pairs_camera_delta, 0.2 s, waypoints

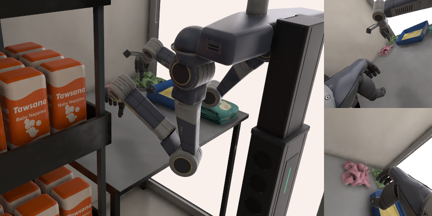R -104 -157 1701, -12 76 64, -25 -65 72, 51, tips 15 14 124, 21 80 125, 4 80 125, -12 81 122, -28 83 109. L -158 1 1353, -13 70 70, 20 71 -68, 43, tips 15 -18 124, 21 -76 125, 4 -76 125, -13 -76 122, -28 -78 110. Base. Camera 1560, 6 -90 -44

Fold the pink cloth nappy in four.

R: position x=-17 y=+8 z=-7 rotation rx=+1.5 ry=-1.5 rz=-0.1 grip=+1 thumb thumb_x=+0 thumb_y=+0 thumb_z=+0 index index_x=+0 index_y=+0 index_z=+0 middle middle_x=+0 middle_y=+0 middle_z=+0 ring ring_x=+0 ring_y=+0 ring_z=+0 little little_x=+0 little_y=+0 little_z=+0 | L: position x=-4 y=-1 z=-6 rotation rx=+0.6 ry=-1.5 rz=-0.5 grip=+1 thumb thumb_x=+0 thumb_y=+1 thumb_z=+0 index index_x=+0 index_y=+0 index_z=+0 middle middle_x=+0 middle_y=-1 middle_z=+0 ring ring_x=+0 ring_y=+0 ring_z=+0 little little_x=+0 little_y=+0 little_z=+0 | base forward=+0 left=+0 turn_left=+0.0
